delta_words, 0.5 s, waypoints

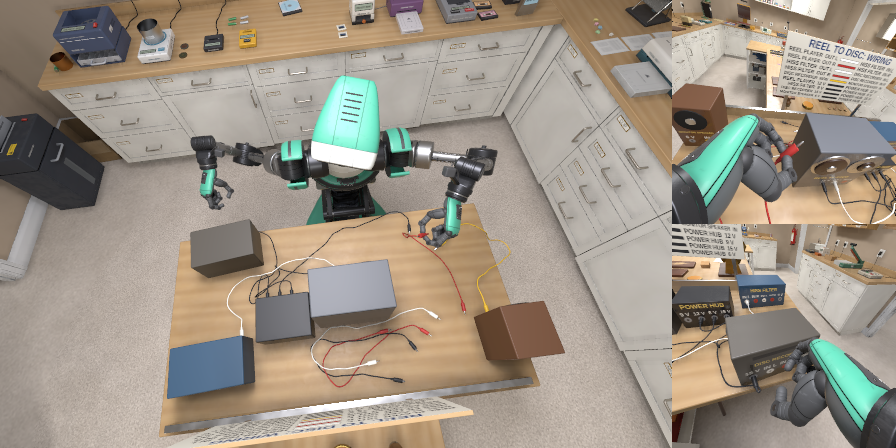R -455 955 547, 42 87 -24, -48 0 -88, 14, tips 17 27 106, 18 67 108, 6 43 74, -10 40 66, -21 39 60. L 203 802 329, -71 67 -21, -30 -2 95, 1, tips 21 -35 106, 19 -55 108, 7 -46 62, -10 -43 55, -22 -42 50. Base. Camera 1110, -5 90 43, 100 5 0

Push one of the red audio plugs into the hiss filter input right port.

R right 0 open 1t500500500i500500500m500500499r500500500l500500500 L left 52 down 98 away 23 tipaway 2 cw 8 tipright 8 close 1t500488494i503511493m500500500r500499500l501499500 B500500500
